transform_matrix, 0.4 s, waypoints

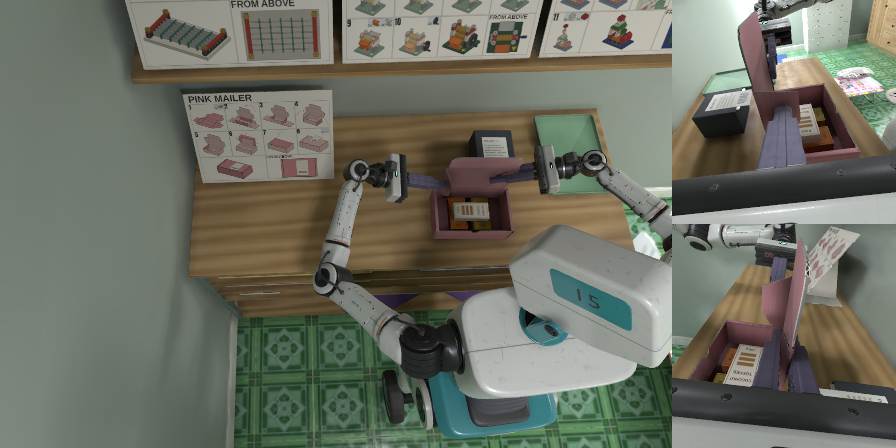R 518 -93 955, 12 94 -31, 99 -12 0, 9. L 511 62 955, -12 -94 -31, -99 13 0, 0. Base. Camera -40 438 2203, 35 -5 -93, -13 -99 0
right matrix: 0.038 0.992 0.117 0.518 0.303 -0.124 0.945 -0.093 0.952 -0.001 -0.306 0.955; gripper: 0.009
left matrix: -0.043 -0.992 -0.122 0.511 -0.305 0.129 -0.943 0.062 0.951 -0.003 -0.308 0.955; gripper: 0.000
base: 0.000 0.000 0.000

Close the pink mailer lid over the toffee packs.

right matrix: -0.028 0.990 0.138 0.512 0.320 -0.122 0.939 -0.092 0.947 0.070 -0.313 0.949; gripper: 0.000
left matrix: -0.043 -0.991 -0.128 0.506 -0.304 0.135 -0.943 0.061 0.952 -0.002 -0.307 0.951
